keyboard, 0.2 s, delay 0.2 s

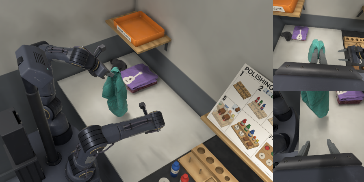R 44 1204 924, -31 82 48, 83 0 55, 60. L -97 974 1062, 55 75 37, 55 0 -83, 6. Base. Camera 1404, 2 72 70, 100 -3 0

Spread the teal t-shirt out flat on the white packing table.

L> d7 f15 s2
